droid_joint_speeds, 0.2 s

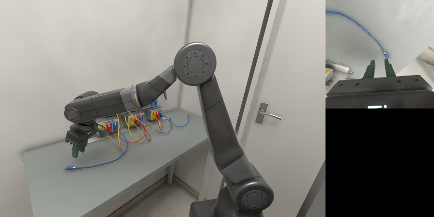R joints -74 38 70 -4 54 11, 310 578 922, 14 28 -95, -90 44 0, 27. Torso joints 345. Base. Camera -253 387 1298, 92 -23 -31, -22 -97 8

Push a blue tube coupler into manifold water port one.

[-0.13, 0.15, 0.01, 0.03, -0.18, -0.08, 0.75, 0.000, 0.000, 0.000, 0.00]
